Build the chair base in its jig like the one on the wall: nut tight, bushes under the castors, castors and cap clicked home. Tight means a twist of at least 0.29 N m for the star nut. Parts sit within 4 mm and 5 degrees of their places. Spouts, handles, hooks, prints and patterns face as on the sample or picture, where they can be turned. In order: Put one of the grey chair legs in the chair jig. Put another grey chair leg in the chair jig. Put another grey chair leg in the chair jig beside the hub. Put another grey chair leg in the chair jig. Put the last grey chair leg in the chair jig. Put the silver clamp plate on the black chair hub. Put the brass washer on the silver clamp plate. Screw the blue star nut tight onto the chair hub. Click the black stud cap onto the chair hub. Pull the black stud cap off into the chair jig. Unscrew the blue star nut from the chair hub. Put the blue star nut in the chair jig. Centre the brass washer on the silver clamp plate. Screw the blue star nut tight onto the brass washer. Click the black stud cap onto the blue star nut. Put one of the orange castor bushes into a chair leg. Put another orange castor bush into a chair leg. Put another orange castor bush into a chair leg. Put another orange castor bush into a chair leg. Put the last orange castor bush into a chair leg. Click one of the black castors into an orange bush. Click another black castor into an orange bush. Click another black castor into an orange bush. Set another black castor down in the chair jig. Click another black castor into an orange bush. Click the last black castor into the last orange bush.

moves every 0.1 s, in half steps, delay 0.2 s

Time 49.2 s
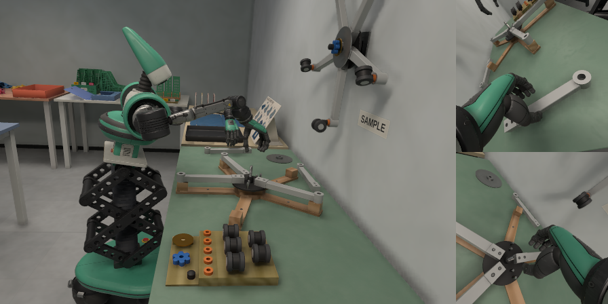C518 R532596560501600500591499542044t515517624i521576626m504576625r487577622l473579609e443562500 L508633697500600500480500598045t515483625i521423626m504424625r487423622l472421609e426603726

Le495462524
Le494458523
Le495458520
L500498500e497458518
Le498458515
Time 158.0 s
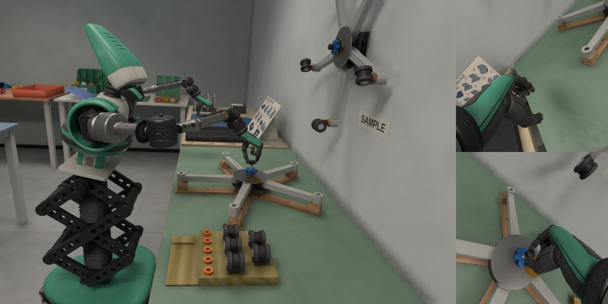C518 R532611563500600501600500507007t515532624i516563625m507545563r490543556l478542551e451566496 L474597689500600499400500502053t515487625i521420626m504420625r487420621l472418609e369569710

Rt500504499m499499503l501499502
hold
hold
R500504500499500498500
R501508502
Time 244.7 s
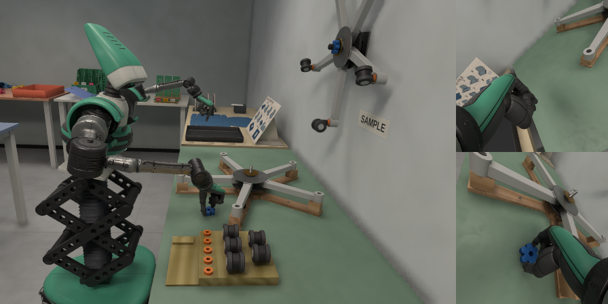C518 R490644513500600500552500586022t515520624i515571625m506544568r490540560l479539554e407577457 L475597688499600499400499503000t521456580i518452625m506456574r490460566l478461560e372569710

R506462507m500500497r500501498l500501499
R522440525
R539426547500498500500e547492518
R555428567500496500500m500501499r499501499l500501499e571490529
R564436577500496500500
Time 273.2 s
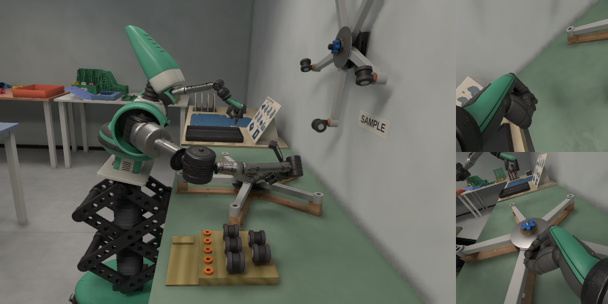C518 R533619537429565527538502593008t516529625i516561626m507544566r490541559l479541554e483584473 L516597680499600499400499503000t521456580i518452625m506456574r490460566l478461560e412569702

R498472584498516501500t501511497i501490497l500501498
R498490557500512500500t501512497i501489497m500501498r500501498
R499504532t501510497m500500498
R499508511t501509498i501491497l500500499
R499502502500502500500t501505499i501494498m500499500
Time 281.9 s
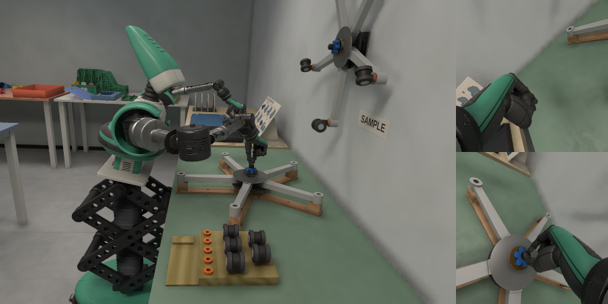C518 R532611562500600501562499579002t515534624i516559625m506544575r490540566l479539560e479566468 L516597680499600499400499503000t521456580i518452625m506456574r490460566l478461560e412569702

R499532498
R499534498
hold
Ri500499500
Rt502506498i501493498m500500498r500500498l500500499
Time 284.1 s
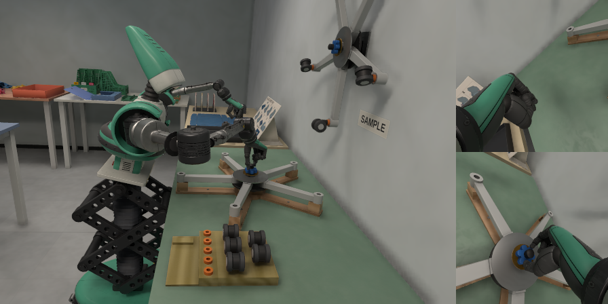C518 R532615562500600501562499579019t515523625i515570625m506544575r490540566l479539560e479568467 L516597680499600499400499503000t521456580i518452625m506456574r490460566l478461560e412569702

Rt500506500i500496501
hold
Rt500506500i500495500
Rt500505500i500493500
Rt500505500i500493500
Rt500500499i501493500
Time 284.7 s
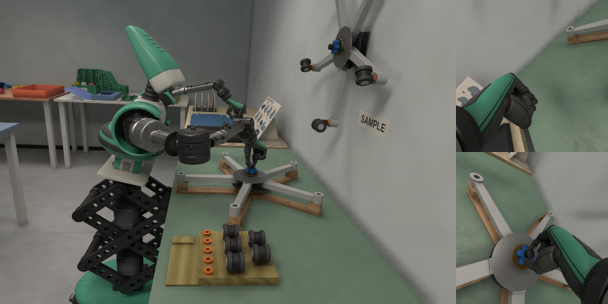C518 R532615562500600501562499579011t515529625i515566626m506544575r490540566l479539560e479568467 L516597680499600499400499503000t521456580i518452625m506456574r490460566l478461560e412569702

Rt501506498i501493497m500500499r500500499l500500499
Rt501513496i502487495m500500497r500500497l500500498
Rt502519494i503483493l501500497
Rm500500497r500500497
Ri503483494m500500497r500500497l501500497
Rm500500497r500500497
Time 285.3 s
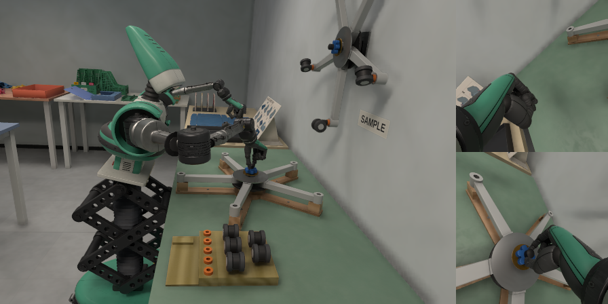C518 R532615562500600501562499579006t515532624i515562625m506544572r490540563l479539557e479568467 L516597680499600499400499503000t521456580i518452625m506456574r490460566l478461560e412569702

Rm500500497r500500497l500500498
Rm500500497r500500497l500500498
R498496501
R498490501m500500497r500501498l500501498
R498488501
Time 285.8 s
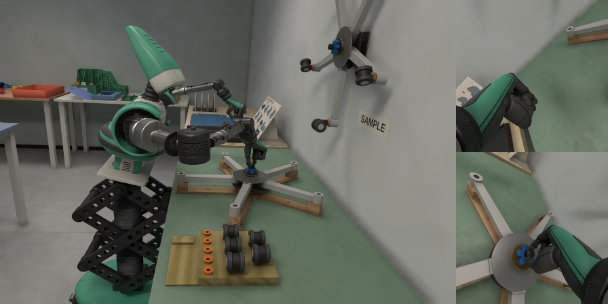C518 R532615562500600501562499579006t515532624i516562625m507544567r490540559l479539554e479568467 L516597680499600499400499503000t521456580i518452625m506456574r490460566l478461560e412569702

Rm500500497
Rr499501499l500501499
hold
hold
R498496501t501509498i501491498
R498500501t500501500i500499500r501500500
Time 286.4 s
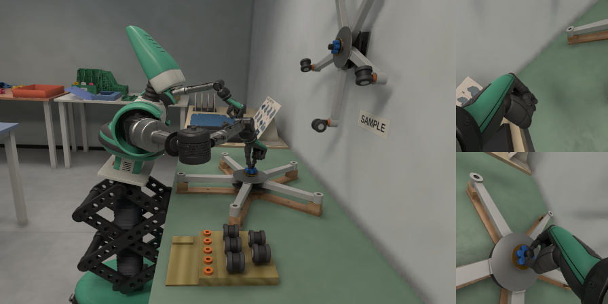C518 R532615562500600501562499579007t515531624i516562626m507544563r490541557l478541552e479568467 L517597680499600499400499503000t521456580i518452625m506456574r490460566l478461560e412569702

Rt500499500i500501500
R499498498t500499500i500502500
R499488498498500501500t500498499i500502499
R499472498t500498499i500502499e501484504
R498454501t500494500i500507500m500501503r499499504l500500502e501480504
R498446501i500506500m500499504l500499503e498476501
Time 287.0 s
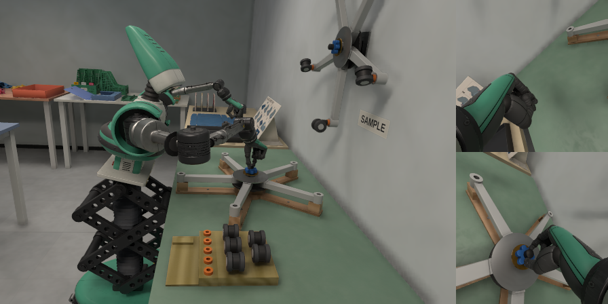C518 R532614562500600501562499579011t515529624i515565626m507544563r491541557l478541551e479568467 L516597680499600499400499503000t521456580i518452625m506456574r490460566l478461560e412569702

R498454501i500503500m500500506l501497504
R500468500m500500506r500500505l500499505
R500484500m500500506
Rm500500502l500501503
Rm499500502r500500502
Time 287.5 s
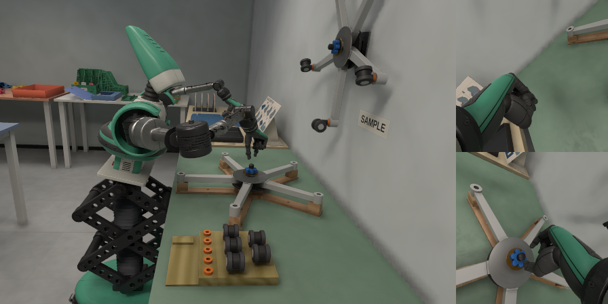C518 R532603562500600501561499579019t514523624i515570625m507544570r490540562l479539556e479563468 L516597680499600499400499503000t521456580i518452625m506456574r490460566l478461560e412569702

Rl501500501
hold
Rt500497501i499505501m500500501
Rt500486502i499517502
Rt500474501i499527500
Rt501471498i501528497
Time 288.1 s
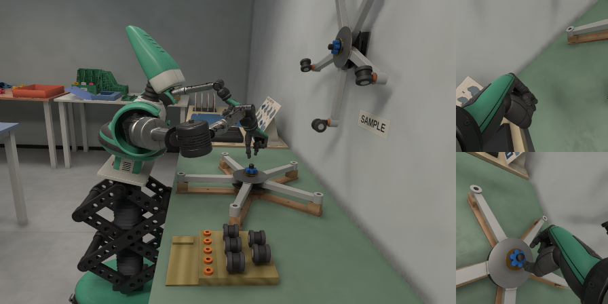C518 R532603562500600501562499579023t514521625i515574626m506544574r490540566l479539559e479563468 L516597680499600499400499503000t521456580i518452625m506456574r490460566l478461560e412569702

Rt501479496
Ri501508498
hold
hold
R499500496500502500500t500502501i500499500
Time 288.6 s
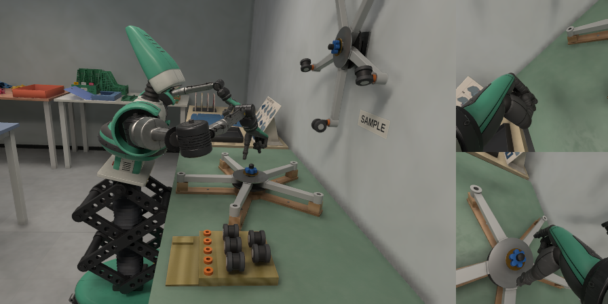C518 R532603562500600501562499579070t515489623i516605624m506544574r490540566l479539559e479563468 L516597680499600499400499503000t521456580i518452625m506456574r490460566l478461560e412569702

R495502483500506500500t500512502i500494502
R492506465500510500500t500516501i500490501
R483510434500520500500t500513498i499489500
R475516407500528500500t500509493i500491496
R470518392500534500500t500510487i500490489
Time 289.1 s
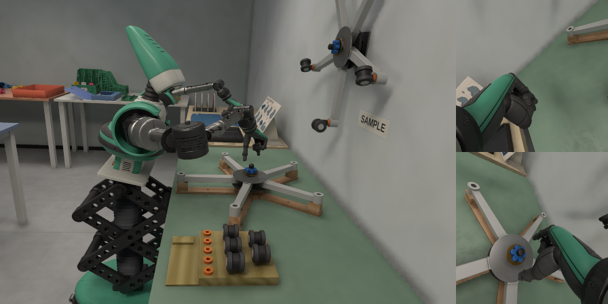C518 R531604558500600501566499575053t515501625i516595626m506544574r490540566l479539559e477563466 L516598680499600499400499503000t521456580i518452625m506456574r490460566l478461560e412569702

R469520388500536500500t501510485i501488483
R471520388500538500500t501510488i501490486
R471520388499538502500t500505494i501491493
R471518388499538502500t500503498i500497498
R471520386498538501500
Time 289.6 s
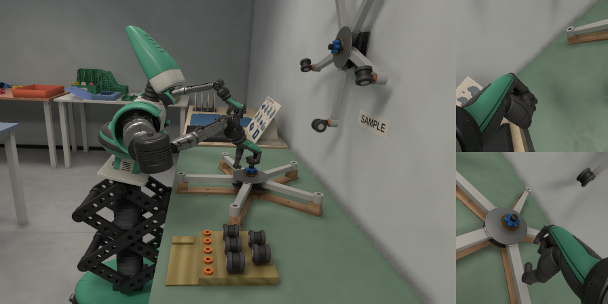C518 R523609530501600501586498551028t516517607i516577608m506544574r490540566l479539559e454569450 L516597680499600499400499503000t521456580i518452625m506456574r490460566l478461560e412569702

R471520386498538501500t500504499i500498499m500500499r500500499
R471518388498538501500t500501500i500498500m500499500r500501500e397522491
R471518388500540500500t500501500e400522500
R471520388500540500500t501504500i501495499m500500498r500500498l500500498e407522509
R471518388498540501500t500499500i500499500m500501500r500499500l500499500
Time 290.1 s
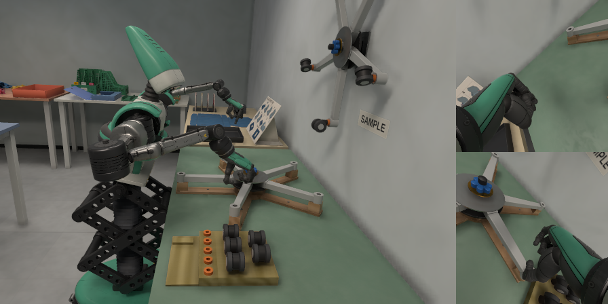C518 R515614501501600500598499520022t516520606i517572607m506543574r490540566l479539559e426574445 L516598680499600499400499503000t521456580i518452625m506456574r490460566l478461560e412569702

R469522388499540502500t500503499i500497499m500500499r500500499
R471520388498540501500t500499500i500502501m500500502r500500501l500500501
R471520386500538500500e440510522
R471518388500538500500t500499501m500500501r500500501e445510520
R471518388500538500500e458508519
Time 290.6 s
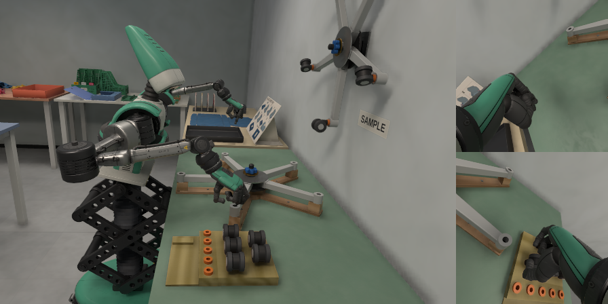C518 R508618475501600500599499487019t516523606i517570607m506544573r490540565l479539559e404577449 L516597680499600499400499503000t521456580i518452625m506456574r490460566l478461560e412569702

R471520388498538501500e467504516
R471520388498538501500e475506514
R471522388498536501500e480502510
R472522389498534501500e485498506
R475524401500532500500e495502504
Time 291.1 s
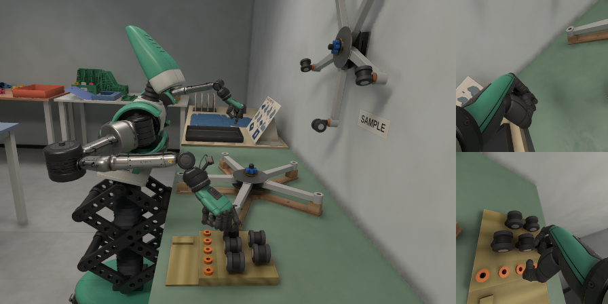C518 R499624443501600500588499452021t516522607i517571608m506544574r490540566l479539559e393580453 L516597680499600499400499503000t521456580i518452625m506456574r490460566l478461560e412569702

R478526419500526500500
R487526448498516501500
R494518473498508501500
hold
R498504499
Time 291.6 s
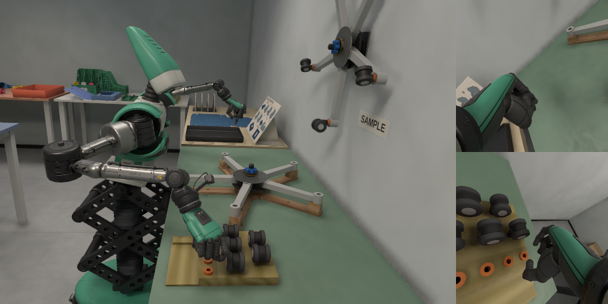C518 R494630423500600500576500435021t516522607i517571608m506544574r490540566l479539559e391580454 L516597680499600499400499503000t521456580i518452625m506456574r490460566l478461560e413570702

hold
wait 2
R501512502
R501526502
R502540499
R502548499e504510499
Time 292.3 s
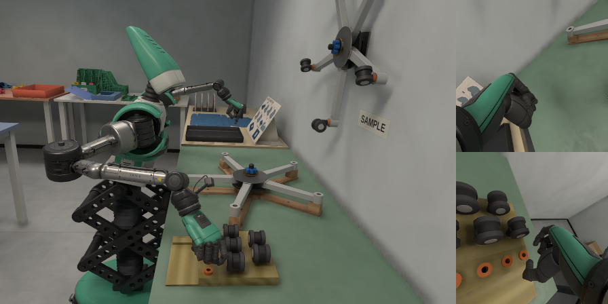C518 R494631422500600500575500434021t516522607i517571608m506544574r490540566l479539559e392580454 L516597680499600499400499503000t521456580i518452625m506456574r490460566l478461560e413570702

R500540500e502510499
R500526500
R500510500
hold
Ri499501500
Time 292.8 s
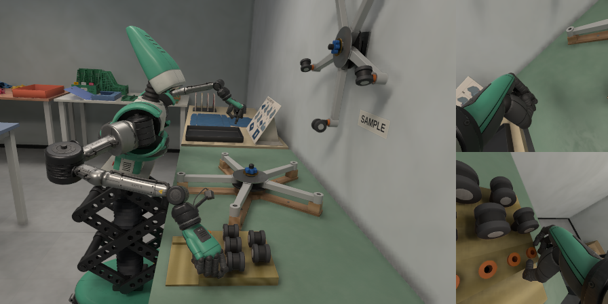C518 R494641422500600500575500434021t516522607i517571608m506544574r490540566l479539559e393581454 L516597680499600499400499503000t521456580i518452625m506456574r490460566l478461560e412569702

R500502500
Rt501503500i500498501
Rt501505500i501496501
hold
R500502500500500500500t500503500i500495500
Ri500495500
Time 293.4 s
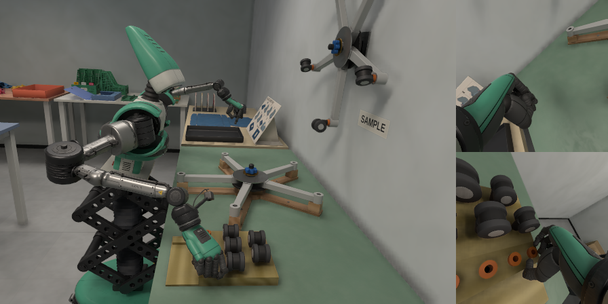C518 R494642422500600500575499434018t517524607i517570608m506544574r490540566l479539559e393581454 L516597680499600499400499503000t521456580i518452625m506456574r490460566l478461560e412569702

Rt500502500
Rt500502500i500501500
Rt500503500i500501500
Rt500500499i500497499
Rt500503498i501493498m500500497r500500498l500500498
Rt501507497i502490497r500500497l501500497
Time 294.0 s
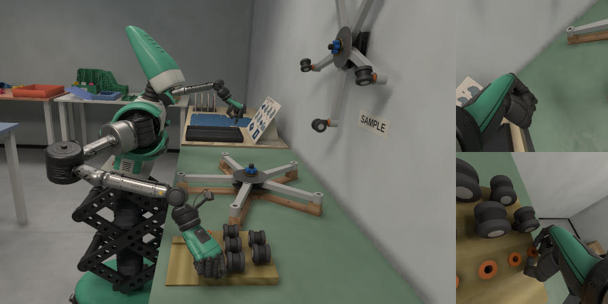C518 R494642422500600500575499434012t517529607i517567607m506543574r490540566l479539559e393581454 L516597680499600499400499503000t521456580i518452625m506456574r490460566l478461560e413569702

Rt501505498i501495498m500500497r500500497
Rt500504499i500497499m500500497r500500497l501501497
Rt500503499m500500497r500500497
Rt500502499i500498499m500500497r500500497l500500498
Rm500500497r500500497l500500498
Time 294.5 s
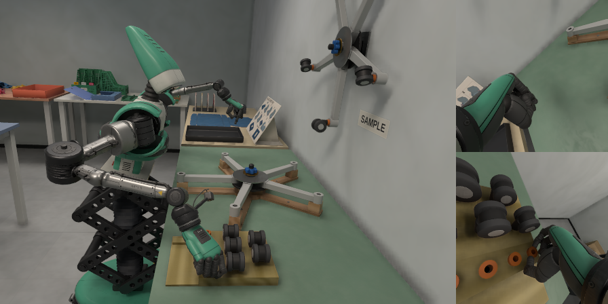C518 R494642422500600500575499434010t517529606i518564607m506544570r490540562l479540556e393581454 L516597680499600499400499503000t521456580i518452625m506456574r490460566l478461560e412569702

R500498500m500500497l500500498
R500486500
R500468500t500503499i500495499m500501498r500501499l500501499
R500442500
R501422502
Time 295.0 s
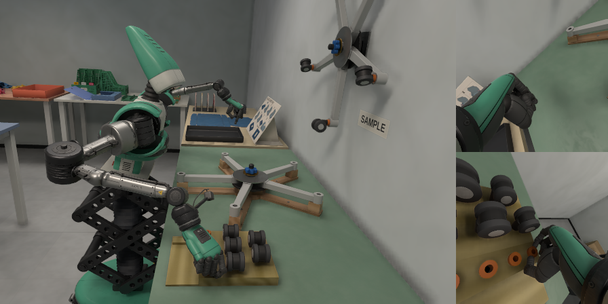C518 R494641422500600500575499434010t517529606i518565607m506544566r490540559l479540553e393581454 L516597680499600499400499503000t521456580i518452625m506456574r490460566l478461560e412569702

R510408512i501496499m500500499r499501499l500501499e503494497
R524408524500498500500e520498490
R547428547500494500500t500504498i501495498e538494481
R566456568500492500500t501505498i501494497r500501499e557494475
R577476579500490500500t500503499i500496498
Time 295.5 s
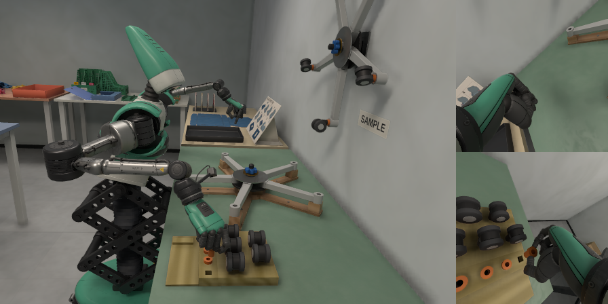C518 R496622425501600499575499434010t517529606i518564608m506544564r490541557l478542552e393579453 L516597680499600499400499503000t521456580i518452625m506456574r490460566l478461560e412569702

R580490581500490500500r500501499
R580496581500490500500
R578500581500490500500
R578500581500490500500
R581500583500490500500
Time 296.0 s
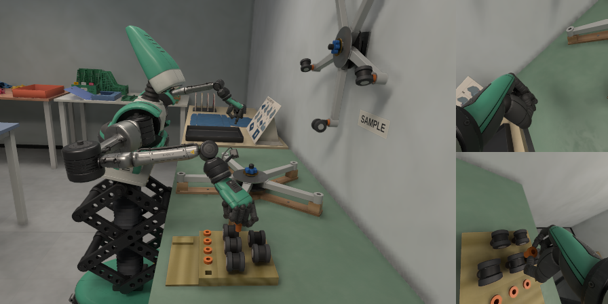C518 R515616443501600499581499441010t517529606i518564607m506544564r490542556l478542551e411576447 L516597680499600499400499503000t521456580i518452625m506456574r490460566l478461560e412569702

R581500583502492499500
R580500581502492499500
R578500581499490498500
R578498581499490498500
R578498581499490498500t500504498i501495498e596488528
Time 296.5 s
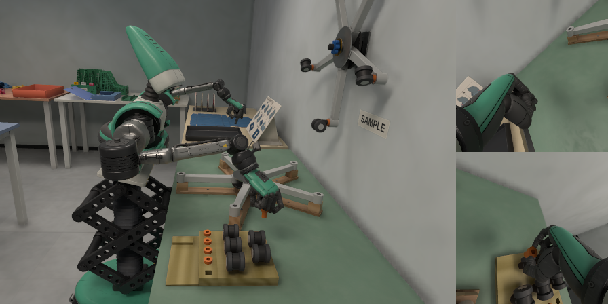C518 R536616464500600500585500447010t517529606i518564607m506544564r490542556l478542551e435573445 L516597680499600499400499503000t521456580i518452625m506456574r490460566l478461560e412569702

R578500581500490500500t500505498i501494498e594486535
R580498581500490500500t500506498e592486542
R578500581500492500500i501492497m500501499e587490547
R579498583501492498500t501508497
R579500583499490498500t501509496i502491495
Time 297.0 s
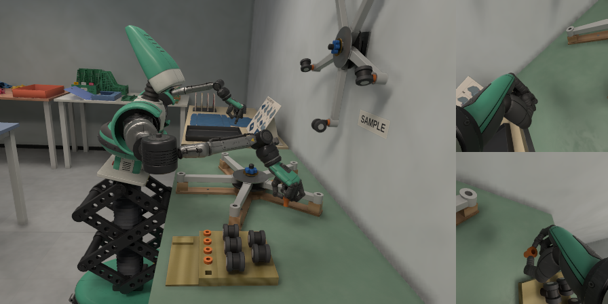C518 R556616485500600500589500455010t517529606i518564608m506544564r490542556l478542551e460570453 L516598680499600499400499503000t521456580i518452625m506456574r490460566l478461560e412569702

R578500581499490498500
R580500581499490498500t501510496i502490495
R579502579501490498500
R577506577499490498500e563498588
R566508570499492498500
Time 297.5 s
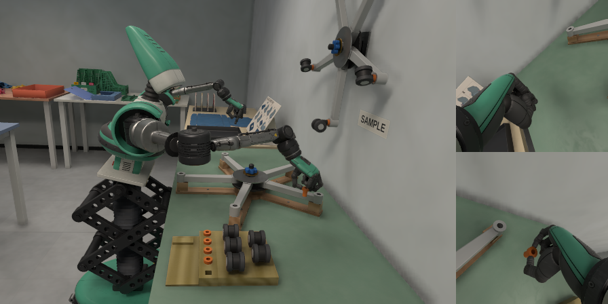C518 R575616504500600501592500462010t517529606i518564607m506545563r490542556l478542551e481569470 L516597680499600499400499503000t521456580i518452625m506456574r490460566l478461560e412569702

R554512557499494498500
R535520535
R519520515
R507512502t501508497i501491497r500501499
Rt501505498i501494498l500500499
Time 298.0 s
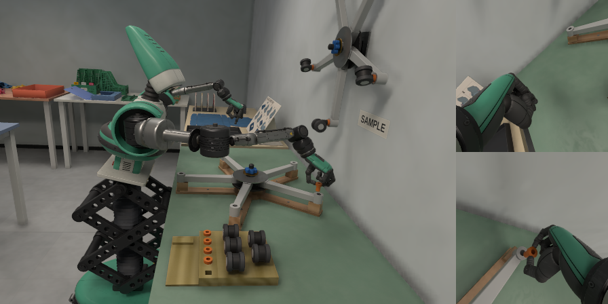C518 R593620522499600501595501469010t517529606i518564607m506545563r490542556l478542551e494570489 L516598680499600499400499503000t521456580i518452625m506456574r490460566l478461560e412569702

Ri501495498
Rl501500500
Rm500499501r500500501
Rl500500501
hold
